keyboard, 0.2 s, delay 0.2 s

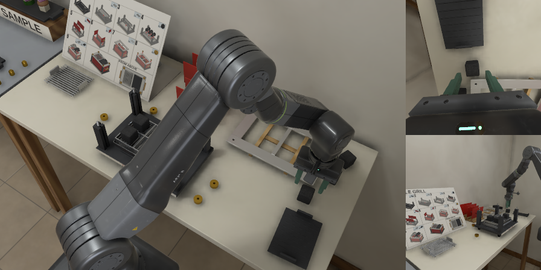R 310 913 564, 0 100 0, -89 -1 46, 56. Base. Camera 984, 1 78 63, 100 -2 0

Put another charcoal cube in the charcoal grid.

> d1 f17 s1
